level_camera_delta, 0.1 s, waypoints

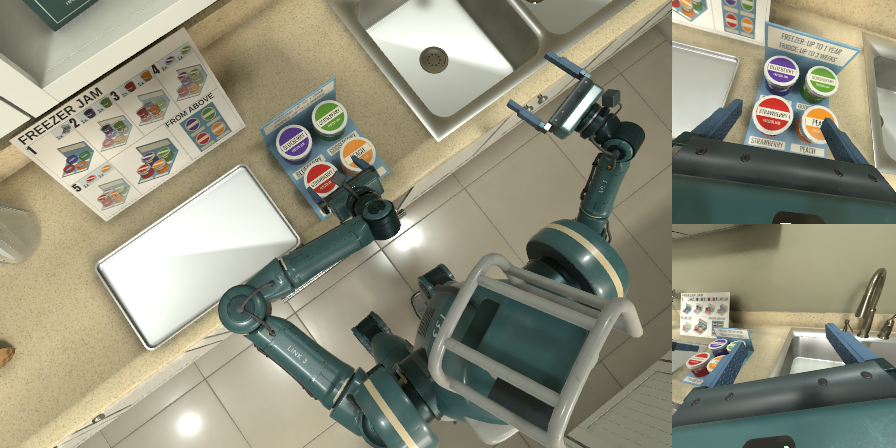R 396 945 441, -78 7 63, 61 -16 78, 110. L 2 1078 279, -42 70 58, 81 0 59, 110. Base. Camera 1239, 0 99 16, 100 0 0

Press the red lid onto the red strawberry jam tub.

R500500500 L528450489504500503500 B500500500
